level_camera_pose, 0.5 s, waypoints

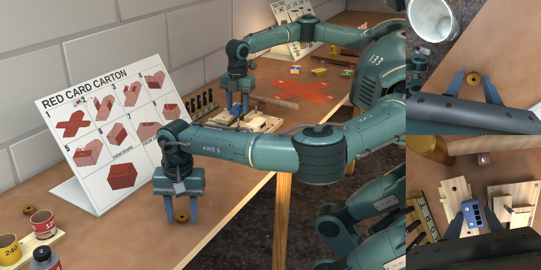R 99 570 1273, 0 100 0, 87 0 -49, 48. L -72 595 732, 1 100 0, -99 1 12, 44. Base. Camera 613, -2 47 88, 100 4 0
R525642568500600500587500451048 L482649433501600500401501512044 B500500500

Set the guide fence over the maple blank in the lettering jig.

R525642568500600500587500451028 L482649433501600500401501512025
